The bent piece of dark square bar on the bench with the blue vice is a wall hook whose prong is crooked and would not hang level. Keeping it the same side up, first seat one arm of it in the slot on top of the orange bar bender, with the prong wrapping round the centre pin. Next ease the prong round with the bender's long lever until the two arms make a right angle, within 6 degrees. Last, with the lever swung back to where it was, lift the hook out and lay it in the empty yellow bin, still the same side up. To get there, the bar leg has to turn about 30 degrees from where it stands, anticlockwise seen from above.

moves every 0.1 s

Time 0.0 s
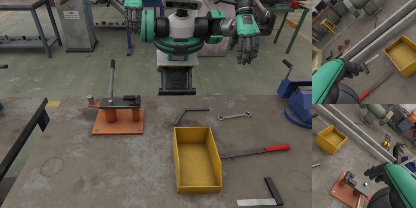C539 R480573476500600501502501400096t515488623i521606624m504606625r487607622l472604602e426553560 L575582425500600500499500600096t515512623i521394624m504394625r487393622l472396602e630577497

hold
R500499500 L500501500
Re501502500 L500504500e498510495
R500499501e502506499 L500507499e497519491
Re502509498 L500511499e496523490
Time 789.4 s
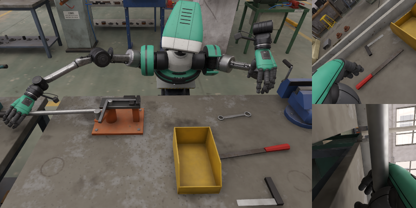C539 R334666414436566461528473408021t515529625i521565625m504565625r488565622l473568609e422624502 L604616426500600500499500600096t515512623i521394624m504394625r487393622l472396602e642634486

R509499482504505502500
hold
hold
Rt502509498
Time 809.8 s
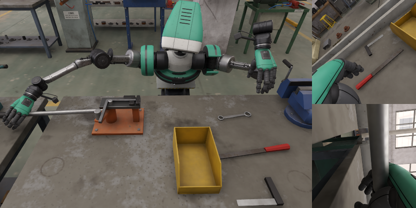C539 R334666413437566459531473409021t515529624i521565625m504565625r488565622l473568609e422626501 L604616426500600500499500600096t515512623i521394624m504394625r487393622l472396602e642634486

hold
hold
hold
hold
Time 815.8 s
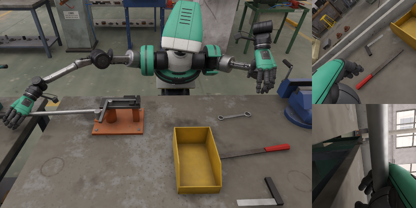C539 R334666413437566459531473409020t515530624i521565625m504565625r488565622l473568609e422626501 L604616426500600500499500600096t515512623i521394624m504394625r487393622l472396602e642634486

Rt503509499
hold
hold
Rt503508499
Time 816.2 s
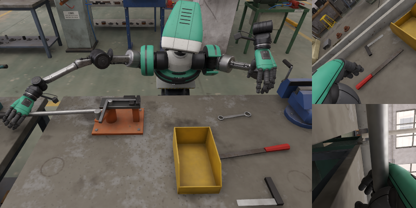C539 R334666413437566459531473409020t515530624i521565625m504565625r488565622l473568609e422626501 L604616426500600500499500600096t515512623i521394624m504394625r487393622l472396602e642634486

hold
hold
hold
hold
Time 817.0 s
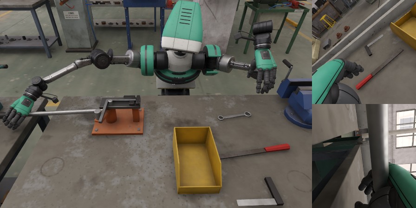C539 R334666413437566459531473409021t515529624i521565625m504565625r488565622l473568609e422626501 L604616426500600500499500600096t515512623i521394624m504394625r487393622l472396602e642634486

hold
hold
R511500481
hold
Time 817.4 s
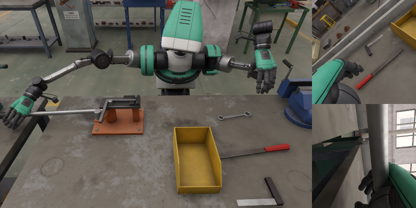C539 R334666413437566459531473409021t515529624i521565625m504565625r488565622l473568609e422626501 L604616426500600500499500600096t515512623i521394624m504394625r487393622l472396602e642634486

Rt503508499
hold
hold
hold
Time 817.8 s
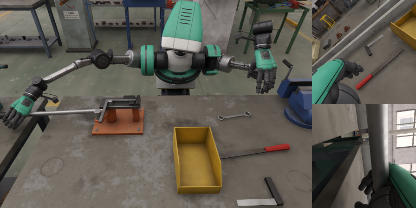C539 R334666413437567459531473409021t515529624i521565625m504565625r488565622l473568609e422626501 L604616426500600500499500600096t515512623i521394624m504394625r487393622l472396602e642634486

R511499481503506503500
hold
hold
hold
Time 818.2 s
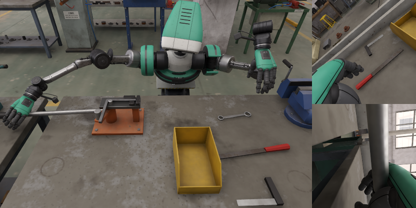C539 R334666413438566459531473409021t515529624i521565625m504565625r488565622l473568609e422626501 L603616426500600500499500600096t515512623i521394624m504394625r487393622l472396602e642634486

hold
Rt503509499
hold
hold
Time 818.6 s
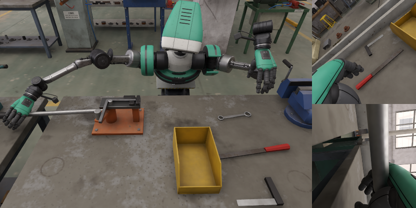C539 R334666413437566459531473409021t515529624i521565625m504565625r488565622l473568609e422626501 L604616426500600500499500600096t515512623i521394624m504394625r487393622l472396602e642634486

hold
hold
Rt503510499
hold
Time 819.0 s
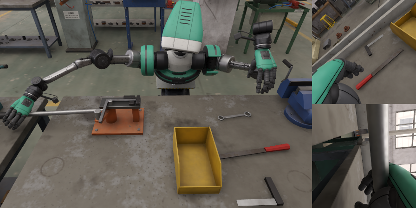C539 R334666413437566459531473409021t515529624i521565625m504565625r488565622l473568609e422626501 L604616426500600500499500600096t515512623i521394624m504394625r487393622l472396602e642634486

R511500482
hold
hold
hold
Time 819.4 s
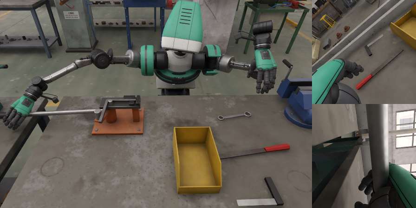C539 R335666413438567459531473409021t515529624i521565625m504565625r488565622l473568609e422625501 L604616426500600500499500600096t515512623i521394624m504394625r487393622l472396602e642634486

hold
hold
hold
hold
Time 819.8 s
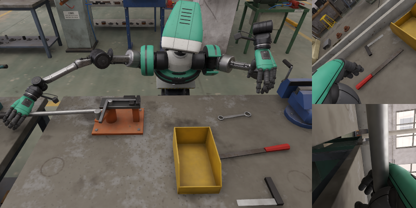C539 R335666413438567459531473409021t515529624i521565625m504565625r488565622l473568609e422625501 L604616426500600500499500600096t515512623i521394624m504394625r487393622l472396602e642634486

R510499481
hold
hold
hold
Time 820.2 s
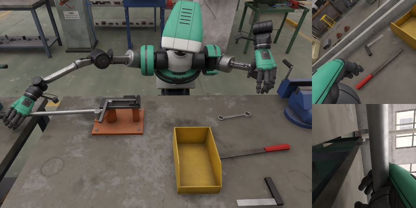C539 R335666413438566459531473409021t515529624i521565625m504565625r488565622l473568609e422626501 L604616426500600500499500600096t515512623i521394624m504394625r487393622l472396602e642634486

hold
hold
hold
hold
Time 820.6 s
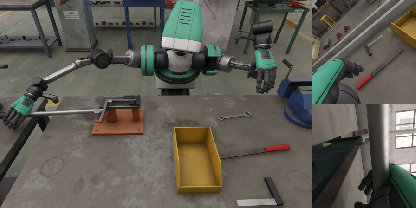C539 R335666413437566459531473409021t515529624i521565625m504565625r488565622l473568609e422626501 L604616426500600500499500600096t515512623i521394624m504394625r487393622l472396602e642634486

hold
hold
hold
hold
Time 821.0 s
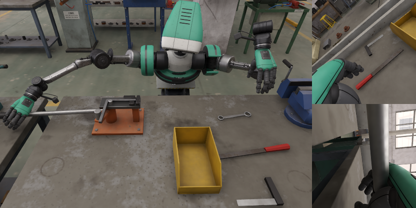C539 R335666413437566459531473409021t515529624i521565625m504565625r488565622l473568609e422626501 L604616426500600500499500600096t515512623i521394624m504394625r487393622l472396602e642634486

hold
Rt503509499
hold
hold
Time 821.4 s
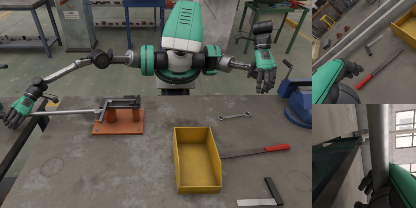C539 R335666413437566459531473409021t515529624i521565625m504565625r488565622l473568609e422626501 L604616426500600500499500600096t515512623i521394624m504394625r487393622l472396602e642634486

hold
hold
R511500481
hold
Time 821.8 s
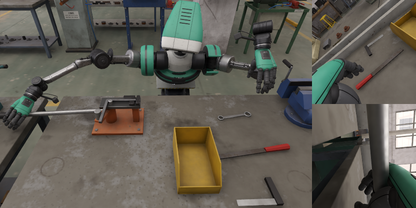C539 R335666413437566459531473409021t515529624i521565625m504565625r488565622l473568609e422625501 L604616426500600500499500600096t515512623i521394624m504394625r487393622l472396602e642634486

hold
R511500482504506503500
hold
R510499481
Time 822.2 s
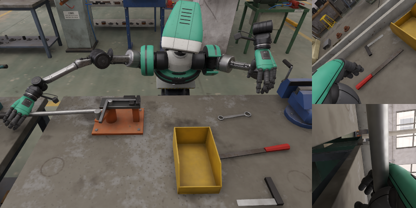C539 R335666413438567459531473409021t515529624i521565625m504565625r488565622l473568609e422625501 L604616426500600500499500600096t515512623i521394624m504394625r487393622l472396602e642634486

hold
Rt502509499
hold
hold
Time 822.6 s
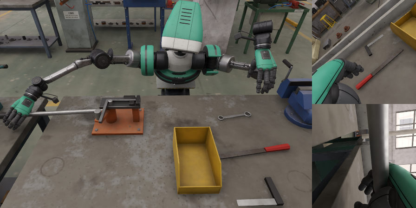C539 R335666413437566459532473409021t515529625i521565625m504565625r488565622l473568609e422626501 L604616427500600500499500600096t515512623i521394624m504394625r487393622l472396602e642634486

hold
hold
hold
hold
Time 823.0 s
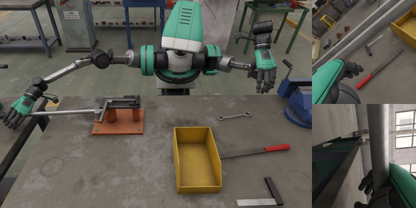C539 R335666412437566459532473409021t515529625i521565625m504565625r488565622l473568609e422626501 L604616427500600500499500600096t515512623i521394624m504394625r487393622l472396602e642634486

hold
hold
hold
hold
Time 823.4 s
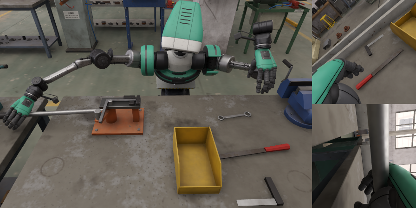C539 R335666412437566459532473409021t515529625i521565625m504565625r488565622l473568609e422626501 L604616426500600500499500600096t515512623i521394624m504394625r487393622l472396602e642634486

hold
hold
hold
hold
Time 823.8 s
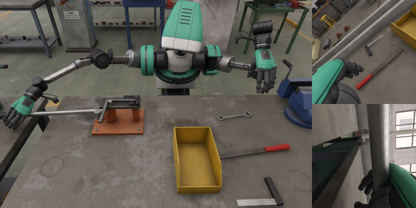C539 R335666412437566459532473409021t515529625i521565625m504565625r488565622l473568609e422626501 L604616426500600500499500600096t515512623i521394624m504394625r487393622l472396602e642634486

hold
hold
hold
hold
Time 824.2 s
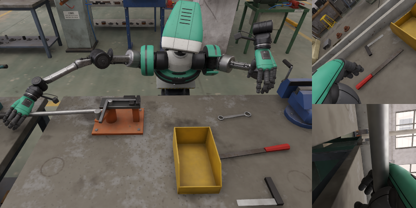C539 R335666412437566459532473409021t515529625i521565625m504565625r488565622l473568609e422626501 L604616426500600500499500600096t515512623i521394624m504394625r487393622l472396602e642634486

hold
hold
hold
hold
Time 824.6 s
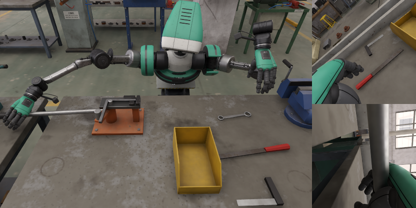C539 R335666412437566459532473409021t515529625i521565625m504565625r488565622l473568609e422626501 L604616426500600500499500600096t515512623i521394624m504394625r487393622l472396602e642634486

hold
hold
R511500481
hold
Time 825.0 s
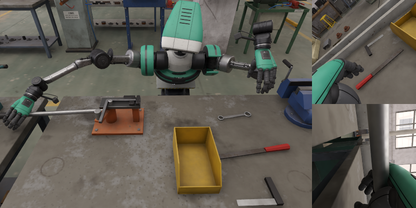C539 R335666412437566459532473409021t515529625i521565625m504565625r488565622l473568609e422626501 L604616426500600500499500600096t515512623i521394624m504394625r487393622l472396602e642634486

hold
hold
hold
hold
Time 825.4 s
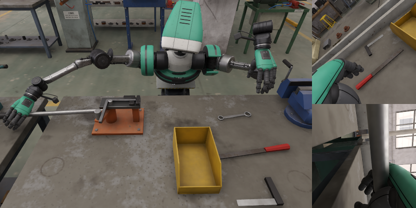C539 R335666412438566459531473409021t515529624i521565625m504565625r488565622l473568609e422626501 L603616426500600500499500600096t515512623i521394624m504394625r487393622l472396602e642634486

hold
hold
hold
hold
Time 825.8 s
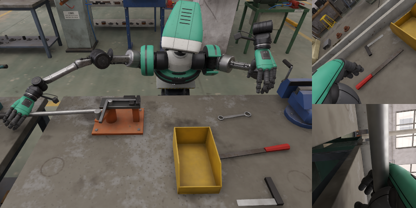C539 R335666412438567459531473409021t515529624i521565625m504565625r488565622l473568609e422626501 L603616426500600500499500600096t515512623i521394624m504394625r487393622l472396602e642634486

hold
hold
hold
hold
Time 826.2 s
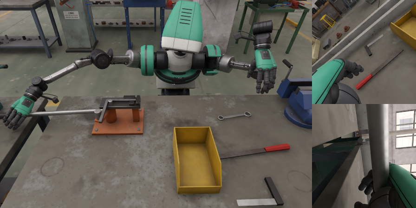C539 R335666412438567459531473409021t515529624i521565625m504565625r488565622l473568609e422626501 L603616426500600500499500600096t515512623i521394624m504394625r487393622l472396602e642634486

hold
hold
hold
hold
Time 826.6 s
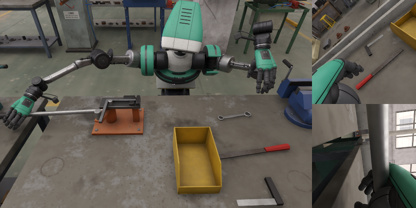C539 R335666412438567459531473409021t515529624i521565625m504565625r488565622l473568609e422626501 L603616426500600500499500600096t515512623i521394624m504394625r487393622l472396602e642634486

hold
hold
hold
hold
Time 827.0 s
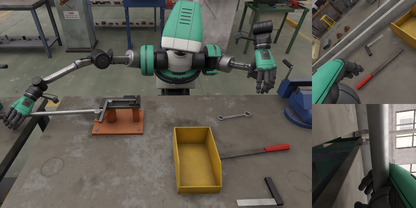C539 R335666412438567459531473409021t515529624i521565625m504565625r488565622l473568609e422626501 L604616426500600500499500600096t515512623i521394624m504394625r487393622l472396602e642634486

hold
hold
hold
hold
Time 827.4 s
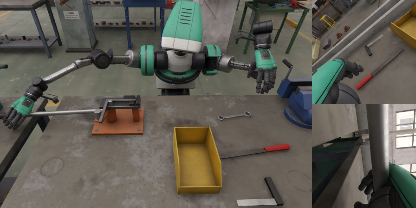C539 R335666412438567459531473409021t515529624i521565625m504565625r488565622l473568609e422626501 L604616426500600500499500600096t515512623i521394624m504394625r487393622l472396602e642634486

hold
hold
R511499481503505503500
hold
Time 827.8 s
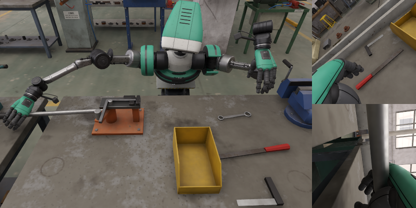C539 R335666412438566458532473409021t515529624i521565625m504565625r488565622l473568609e422626501 L604616426500600500499500600096t515512623i521394624m504394625r487393622l472396602e642634486

hold
R510500482
hold
hold
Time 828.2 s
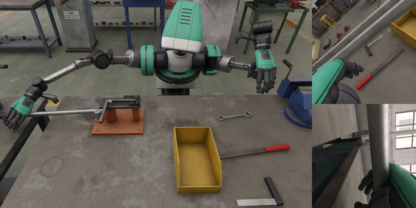C539 R335666412438566458532473409021t515529624i521565625m504565625r488565622l473568609e422626501 L604616426500600500499500600096t515512623i521394624m504394625r487393622l472396602e642634486

hold
hold
hold
hold
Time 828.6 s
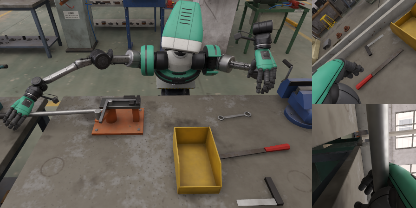C539 R335666412438567458532473409021t515529624i521565625m504565625r488565622l473568609e422626501 L604616426500600500499500600096t515512623i521394624m504394625r487393622l472396602e642634486

hold
hold
hold
hold
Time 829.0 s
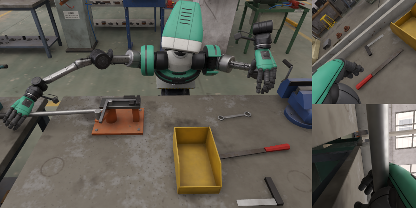C539 R335666412438567458532473409021t515529624i521565625m504565625r488565622l473568609e422626501 L604616426500600500499500600096t515512623i521394624m504394625r487393622l472396602e642634486

hold
R510500481
hold
hold
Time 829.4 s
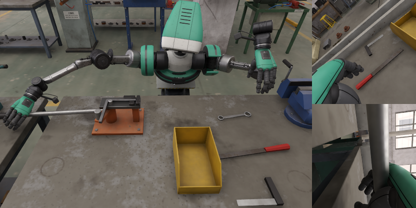C539 R335666412438566458532473409021t515529624i521565625m504565625r488565622l473568609e422626501 L604616426500600500499500600096t515512623i521394624m504394625r487393622l472396602e642634486

hold
hold
hold
hold
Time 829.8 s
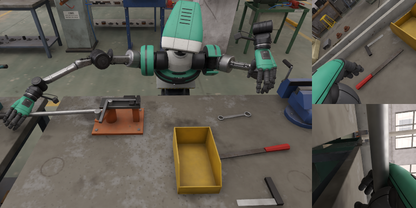C539 R335666412438566458532472409021t515529624i521565625m504565625r488565622l473568609e422626501 L604616426500600500499500600096t515512623i521394624m504394625r487393622l472396602e642634486

hold
hold
hold
hold
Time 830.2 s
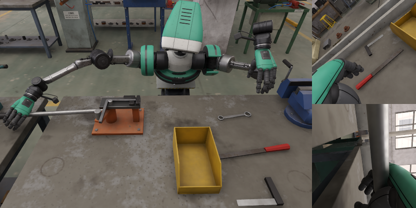C539 R335666412438566458532472409021t515529624i521565625m504565625r488565622l473568609e422626501 L604616426500600500499500600096t515512623i521394624m504394625r487393622l472396602e642634486

hold
hold
hold
hold
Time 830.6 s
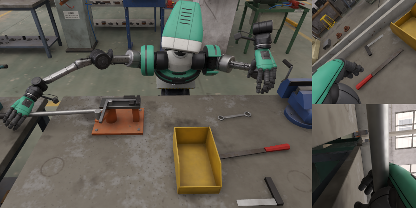C539 R335666412438566458532472409021t515529624i521565625m504565625r488565622l473568609e422626501 L604616426500600500499500600096t515512623i521394624m504394625r487393622l472396602e642634486

hold
hold
hold
hold
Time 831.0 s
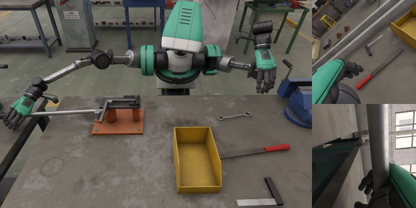C539 R335666412438566458532473409021t515529624i521565625m504565625r488565622l473568609e422626501 L604616426500600500499500600096t515512623i521394624m504394625r487393622l472396602e642634486

hold
hold
R511500481
hold
